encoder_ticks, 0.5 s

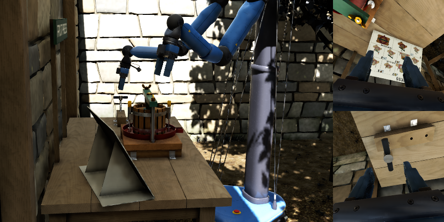R joints 22 30 61 3 -81 -11, 620 -420 211, 20 -2 -98, 19 98 2, 62. L joints 17 32 93 -1 -107 -3, 625 390 403, 28 11 -95, -26 96 4, 62. Torso joints 787. Base. Camera 1209 2138 642, -32 -92 -21, -95 32 2
2298,2394,2746,2084,1132,1918,62,2244,2412,3109,2032,825,2015,62,787,0,0,2048

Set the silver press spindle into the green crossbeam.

2292,2405,2648,2077,1223,1920,51,2244,2412,3109,2032,826,2015,62,787,0,0,2048
